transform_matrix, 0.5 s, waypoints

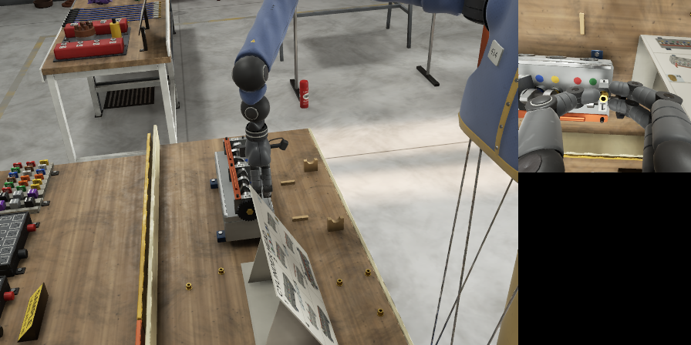R 687 -265 174, 1 -1 -100, 3 100 -1, 12, tips 0 -18 159, 15 15 160, -15 17 160. Base. Camera 873 1090 1081, -12 -84 -52, -98 17 -5
matrix: -0.999 0.034 0.006 0.687 0.034 0.999 -0.006 -0.265 -0.006 -0.005 -1.000 0.174; gripper: 0.012; thumb: 0.000 -0.018 0.159; index: 0.015 0.015 0.160; middle: -0.015 0.017 0.160
base: 0.000 0.000 0.000

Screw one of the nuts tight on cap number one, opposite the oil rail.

matrix: -0.623 -0.782 0.004 0.689 -0.782 0.623 -0.002 -0.271 -0.001 -0.005 -1.000 0.174; gripper: 0.011; thumb: 0.000 -0.019 0.159; index: 0.015 0.016 0.160
base: 0.000 0.000 -0.001
